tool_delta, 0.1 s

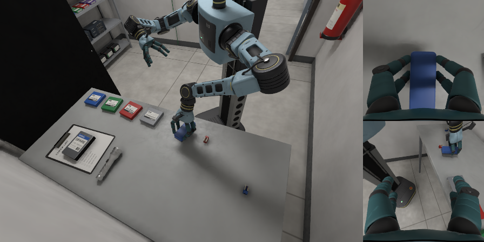R -194 525 842, 56 63 -55, -65 -9 -76, 112, tips 19 -66 131, 19 66 131, -19 66 131, -19 -66 131. L -83 689 440, -28 89 -36, -79 0 61, 45, tips 19 30 131, 19 -31 131, -19 -31 131, -19 30 131. Camera 753, -10 80 59, 99 12 0

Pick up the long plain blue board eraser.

R501500501500500500500 L491486494489500520485t500490498i500517496m500516497r500486497
